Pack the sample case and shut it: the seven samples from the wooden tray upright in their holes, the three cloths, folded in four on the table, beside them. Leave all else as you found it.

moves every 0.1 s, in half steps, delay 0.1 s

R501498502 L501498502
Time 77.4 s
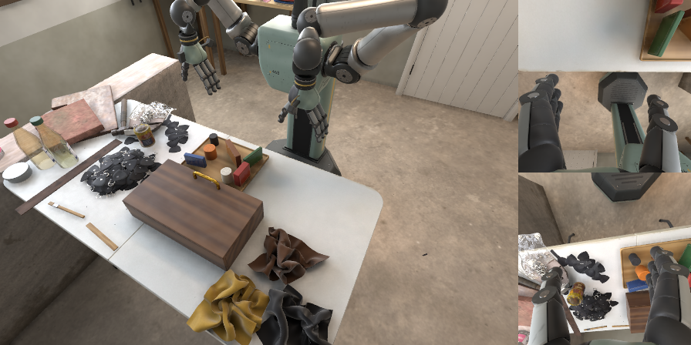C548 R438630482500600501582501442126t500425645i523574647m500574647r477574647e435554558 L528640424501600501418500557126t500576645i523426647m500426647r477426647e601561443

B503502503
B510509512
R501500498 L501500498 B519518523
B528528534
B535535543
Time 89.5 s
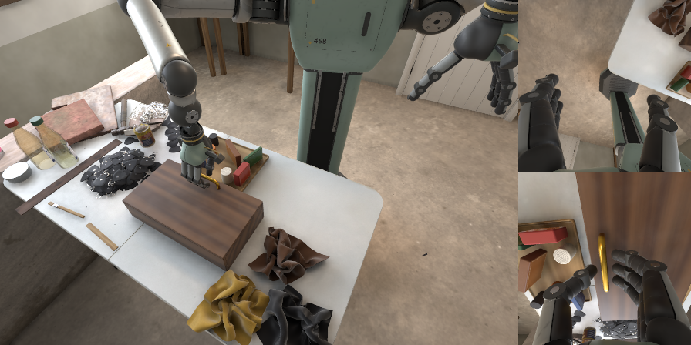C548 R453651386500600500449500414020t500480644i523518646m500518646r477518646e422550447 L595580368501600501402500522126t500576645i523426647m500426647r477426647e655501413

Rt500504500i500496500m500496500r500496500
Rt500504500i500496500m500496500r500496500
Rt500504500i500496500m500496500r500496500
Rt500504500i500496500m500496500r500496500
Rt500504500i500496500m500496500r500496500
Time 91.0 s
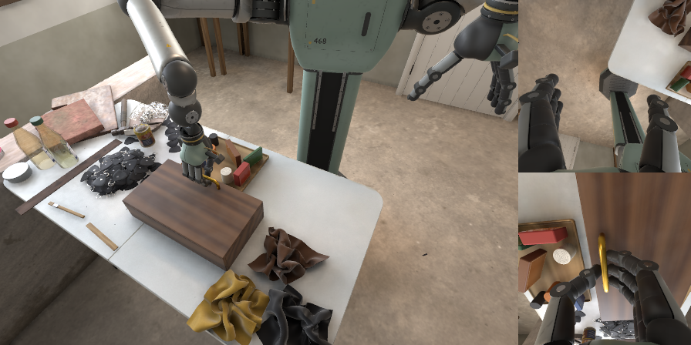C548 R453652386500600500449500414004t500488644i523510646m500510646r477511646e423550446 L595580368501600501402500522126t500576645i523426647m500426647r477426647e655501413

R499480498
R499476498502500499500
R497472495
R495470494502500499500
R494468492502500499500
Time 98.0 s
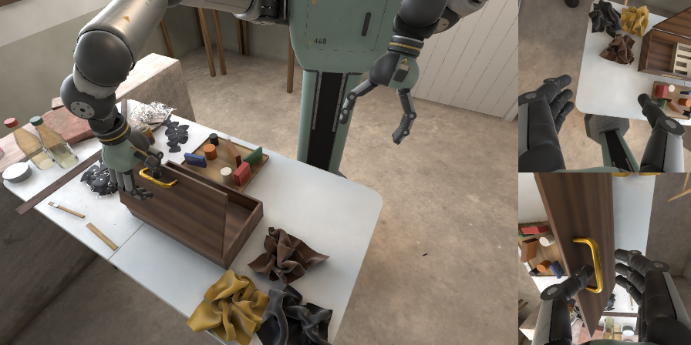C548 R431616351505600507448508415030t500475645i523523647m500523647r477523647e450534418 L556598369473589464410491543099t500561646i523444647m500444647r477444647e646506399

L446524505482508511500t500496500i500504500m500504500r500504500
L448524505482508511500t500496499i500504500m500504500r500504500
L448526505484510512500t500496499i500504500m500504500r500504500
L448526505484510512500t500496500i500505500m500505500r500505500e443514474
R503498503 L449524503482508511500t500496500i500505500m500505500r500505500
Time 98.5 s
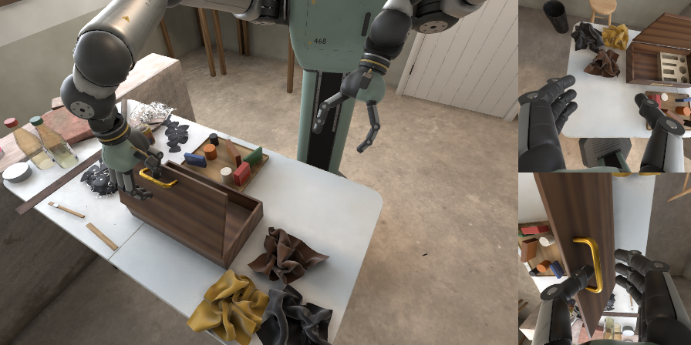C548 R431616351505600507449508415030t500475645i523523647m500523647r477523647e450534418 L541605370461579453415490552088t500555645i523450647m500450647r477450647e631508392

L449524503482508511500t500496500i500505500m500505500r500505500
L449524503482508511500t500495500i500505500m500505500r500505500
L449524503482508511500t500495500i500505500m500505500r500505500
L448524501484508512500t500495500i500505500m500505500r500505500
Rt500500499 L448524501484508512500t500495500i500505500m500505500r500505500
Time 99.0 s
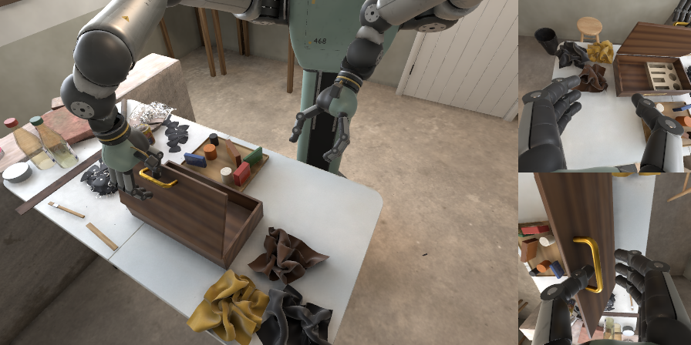C548 R431616351505600507448508415030t500475645i523523647m500523647r477523647e450534418 L526612369450566444421491560075t500550645i523457647m500457647r477457647e613513386

L449524501482510511500t500496500i500505500m500505500r500505500e444538483
L449524501482510511500t500496500i500505500m500505500r500505500
Rt500501500 L448524499482508511500t500496500i500505500m500505500r500505500
Rt500500501 L448522499482508511500t500495500i500505500m500505500r500505500
L448522499482508511500t500495500i500505500m500505500r500505500
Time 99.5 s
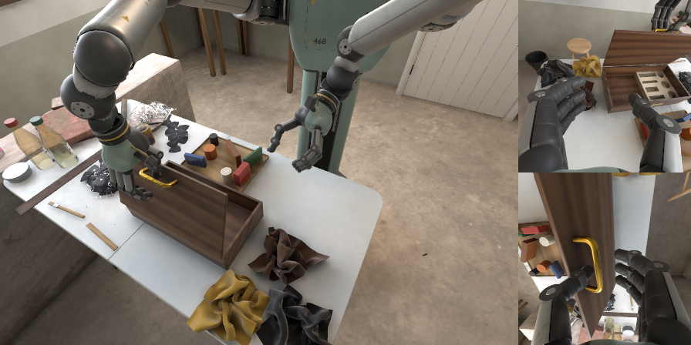C548 R431616351505600507449508415030t500475644i523523647m500523647r477523647e450534418 L511619369439551439427494568063t500545645i523464647m500464647r477464647e598524381

L447522496484510512500t500495500i500505500m500505500r500505500
Rt500501500 L447520494484510512500t500495500i500505500m500505500r500505500e443510516
L446518492484508512500t500495500i500505500m500505500r500505500e431504527
L447514490488506507500t500495500i500505500m500505500r500505500e450518514
L446510486493504504500t500495500i500506500m500506500r500506500e476534495
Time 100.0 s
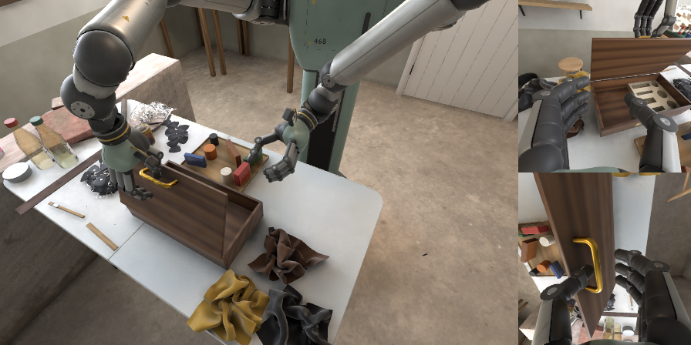C548 R432616351505600507449508415031t500475645i523523647m500523647r477523647e450534418 L496625366430535437433498574050t500538645i523471647m500471647r477471647e583531382

L448508480t500495500i500506500m500506500r500506500e489538488
L449508476499502502500t500495500i500506500m500506500r500506500e493540488
L451504475t500495500i500506500m500506500r500506500e495536490
Rt500502500 L452500471t500494500i500506500m500506500r500506500e497540489
L453498469t500494500i500506500m500506500r500506500e499540489
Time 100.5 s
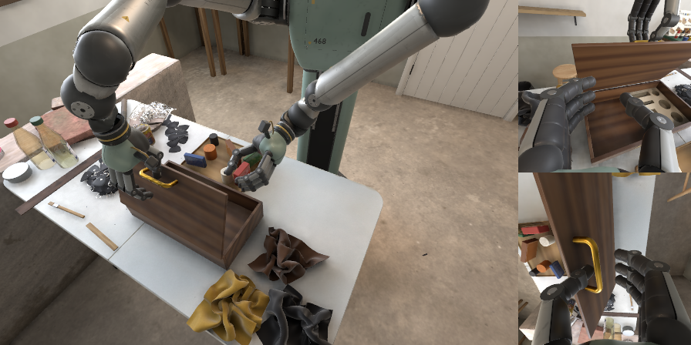C548 R432616351505600507449508415031t500475645i523523647m500523647r477523647e450534418 L481628360428531437434500575035t500532645i523479647m500479647r477479647e580541380

L455496468t500494500i500506500m500506500r500506500e499542489
L464496473t500494500i500506500m500506500r500506500e500534492
L476496482t500494500i500506500m500506500r500506500e497526495
Rt500501499 L488498492t500494500i500506500m500506500r500506500e496514499
Lt500494500i500506500m500506500r500506500e496506501
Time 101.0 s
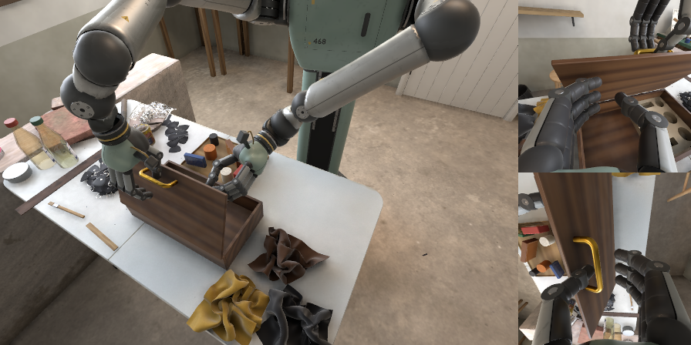C548 R431616351505600507448508415030t500475645i523523647m500523647r477523647e450534418 L470628352428531438434500575019t500524645i523488647m500488647r477488647e580550377

Lt500494500i500506500m500506500r500506500
Lt500494500i500505500m500505500r500505500
Lt500494500
Lt500494499
L506496502t500494500
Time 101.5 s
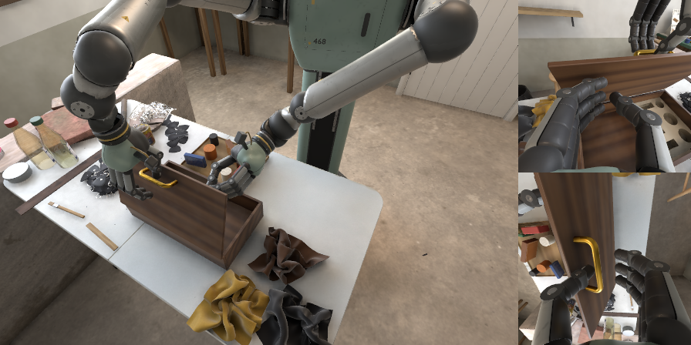C548 R431616351505600507449508415030t500476645i523523647m500523647r477523647e450534418 L469628352428531438434500575003t500516645i523495647m500495647r477495647e580551377

Lt500495500
Lt500495500
Rt500500501 Lt500494500
Lt500496499i500502499m500503499r500502499
Lt500495498i500503499m500504498r500503499
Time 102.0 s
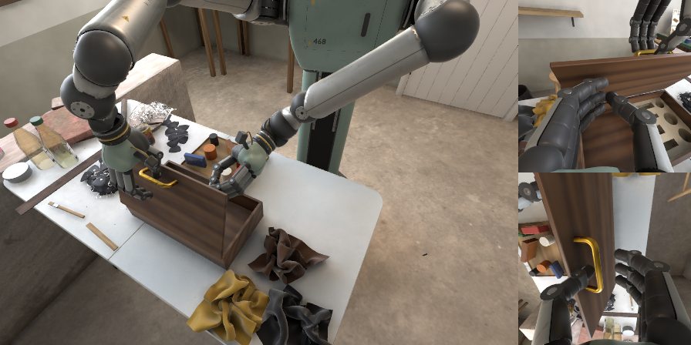C548 R431616351505600507449508415030t500475645i523523647m500523647r477523647e450534418 L469628352428531438434500575000t500509646i523496647m500494648r477496647e580551377

Lt500498498i500501499m500503498r500501499
Rt500500499
Lt500497499
L502496501t500497499
L499494496
L495492488i500501500m500504499r500501500
L493492488
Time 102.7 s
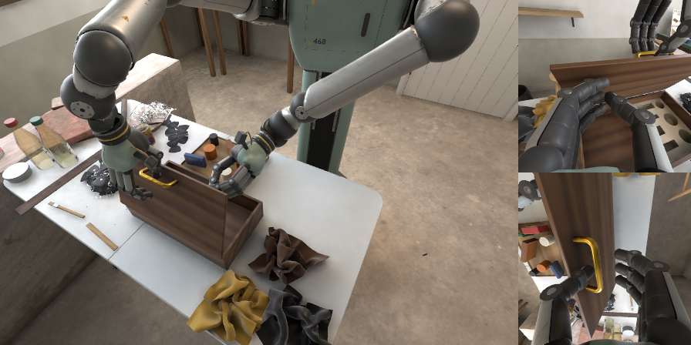C548 R431616351505600507449508415031t500475645i523523647m500523647r477523647e450534418 L469627351428531438434500575000t500508645i523497646m500494647r477497646e580550377

L496492493
hold
L502496499
Li500499500
hold
R503492503
R503478503
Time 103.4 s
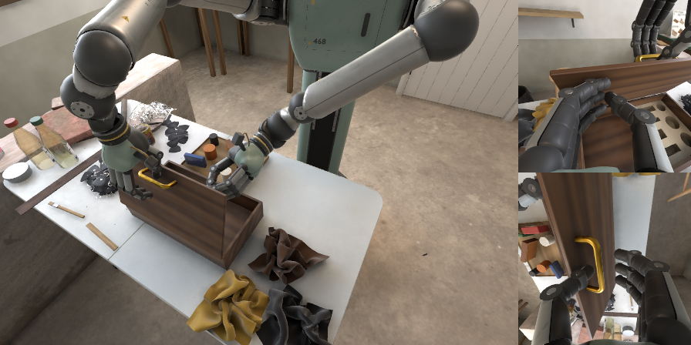C548 R431616351505600507449508415030t500475645i523523647m500523647r477523647e450534418 L468626349428531438434500575000t500508645i523499645m500494648r477498646e580550378

R503462503
R505450506e529478486
R504442514500496500500e525474495
R502436528500488500500e508466515
R499444544498482501500e487458536
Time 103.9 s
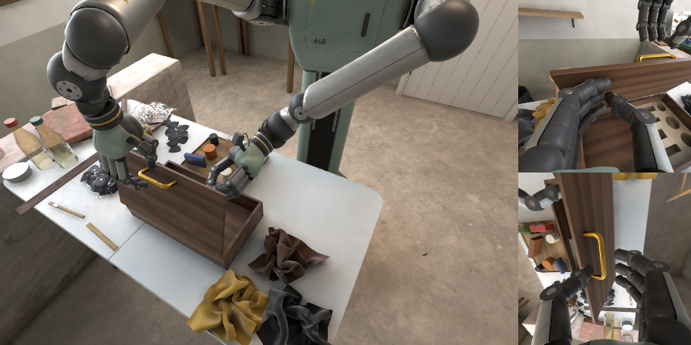C548 R431605352505600507449508414030t500475645i523523647m500523647r477523647e454529418 L468626349428531438434500575000t500508645i523499645m500494648r477498646e580550377

R500454556498482501500e473456555
R501468567498482499500e463464566 L500496500
R504480570498480499500 L497492495
R505490573498480501500 L495492488
R505496573499482502500 L492490485
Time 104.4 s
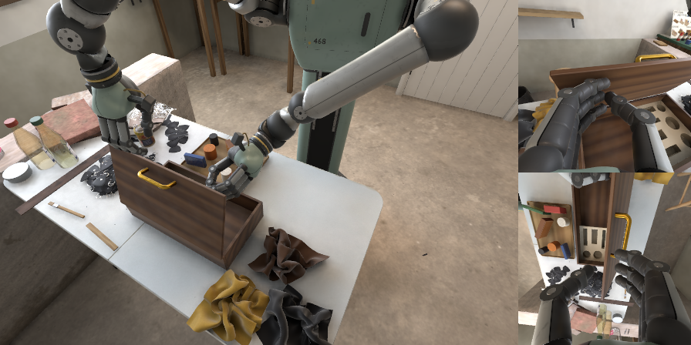C548 R431595367503600505465506406030t500475645i523523647m500523647r477523647e444518436 L467626349428531438434500575000t500508645i523498645m500494648r477498646e579550378

R505500575500482500500 L493490483m500503499
R507502575498480499500e465500569 L493488483t500498499
R507502573498480499500e471500569 L492490485
R507502554500486500500 L492490485
R505502525500494500500 L495494488
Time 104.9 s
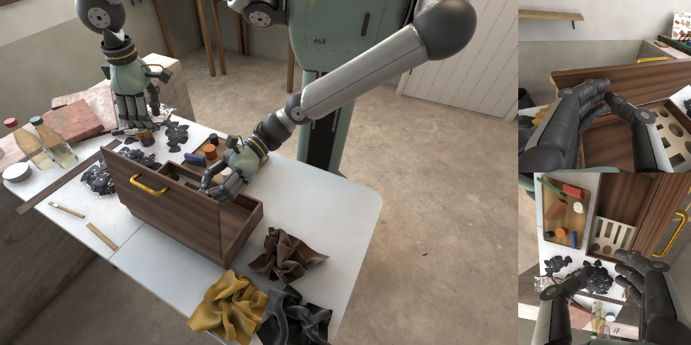C548 R431596386502600504483504402030t500475645i523523647m500523647r477523647e433517457 L465624344428531438434500575000t500508645i523498645m500494648r477498646e579550378

L498496491t500497499m500504498
hold
hold
Lt500498499m500503499
hold
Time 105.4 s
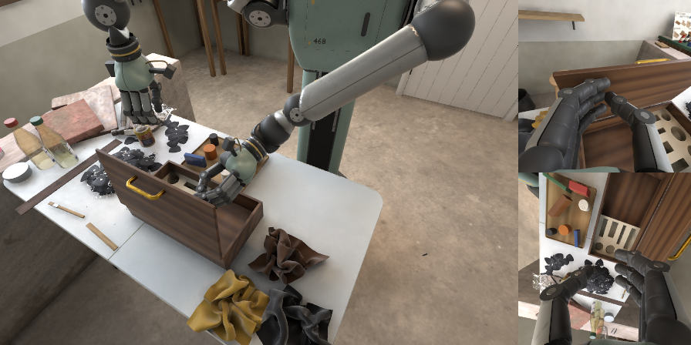C548 R431596389502600504485504401030t500475645i523523647m500523647r477523647e432518460 L464623342428531438434500575000t500508645i523498645m500494647r477498646e578550378

hold
R504496501 L503498503
hold
L501498502
L501498502
Lt500497499
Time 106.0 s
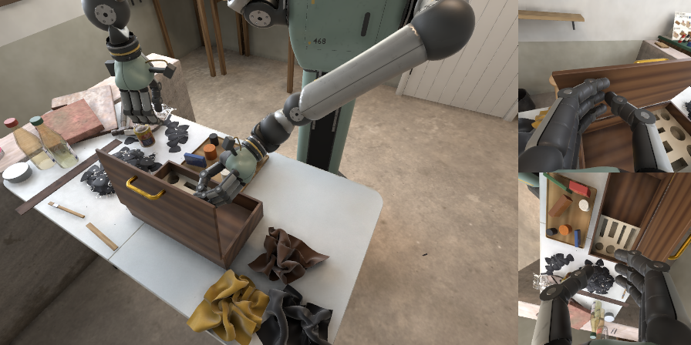C548 R432596389502600504485504401030t500475645i523523647m500523647r477523647e432517460 L464623342428531438434500575000t500509645i523498645m500494647r477498646e578550378

hold
L501496496
L497496491e501516496
L495496488e504524493
L496496486e502522494
L495494488e499516498
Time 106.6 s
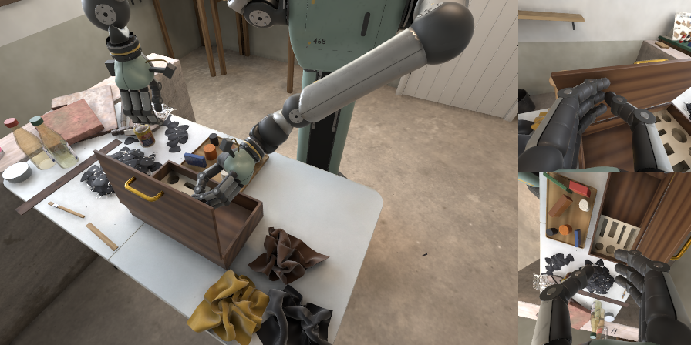C548 R431596389502600504485504401030t500475645i523523647m500523647r477523647e432518460 L462623341428531438434500575000t500508645i523498645m500494648r477498646e579552377

L495494488e496508501
L497494491
L498496493
L498496493
L496496493t500498499
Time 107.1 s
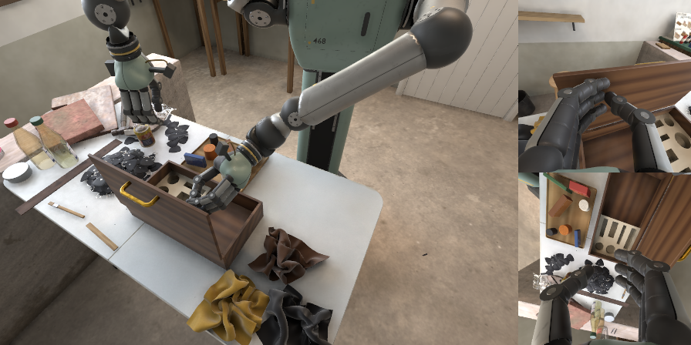C548 R431596389502600504485504401030t500475645i523523647m500523647r477523647e432517460 L461622337428531438434500575000t500508645i523498645m500494648r477498646e579554377

L496496493
L496498493
L498496493
L498496493
Lt500497499
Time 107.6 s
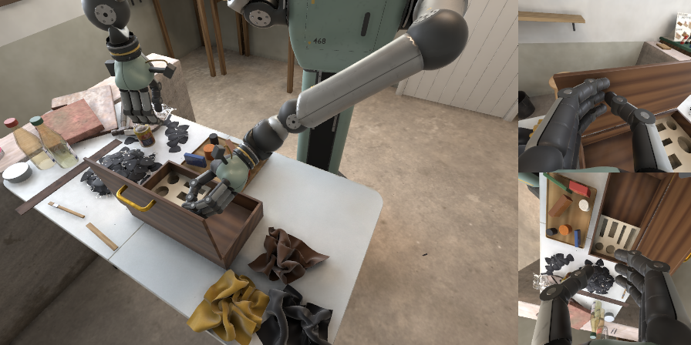C548 R431596389502600504485504401030t500475645i523523647m500523647r477523647e432517460 L459622335428531438434500575000t500508645i523498645m500494648r477498646e578555378

hold
Lm500504498
hold
Lt500498499
L502498501m500503499
hold
L499498498
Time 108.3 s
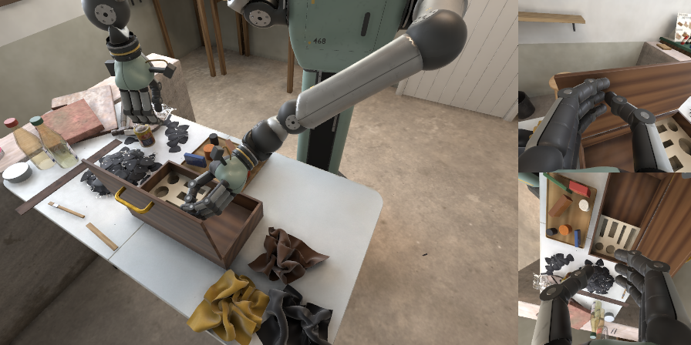C548 R431596389502600504485504401030t500475645i523523647m500523647r477523647e432517460 L459622334428531438434500575000t500508645i523498645m500494647r477498646e577555378

L498498493
L497498491
L498498491
L499498496
L499498496
